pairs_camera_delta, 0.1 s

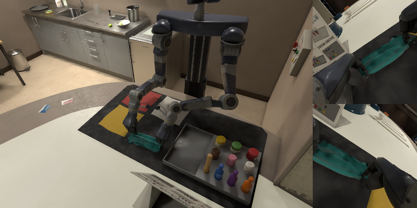R -140 179 1248, 14 78 61, -50 59 -63, 0, tips 15 38 124, 17 52 124, 7 45 63, -10 43 56, -22 42 51. L 22 225 1187, -7 70 71, 53 -57 62, 0, tips 16 -37 124, 17 -52 124, 7 -45 63, -10 -43 56, -22 -42 51. Base. Camera 989, -4 -74 -67

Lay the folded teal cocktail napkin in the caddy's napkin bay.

R: position x=-1 y=-6 z=-8 thumb thumb_x=+1 thumb_y=+7 thumb_z=-2 index index_x=+1 index_y=-5 index_z=-2 middle middle_x=+0 middle_y=+0 middle_z=+0 ring ring_x=+0 ring_y=+0 ring_z=+0 little little_x=+0 little_y=+0 little_z=+0 | L: position x=-1 y=-6 z=-7 thumb thumb_x=+0 thumb_y=-7 thumb_z=-2 index index_x=+1 index_y=+4 index_z=-1 middle middle_x=+0 middle_y=+0 middle_z=+0 ring ring_x=+0 ring_y=+0 ring_z=+0 little little_x=+0 little_y=+0 little_z=+0 | base forward=+0 left=+0 turn_left=+0.0
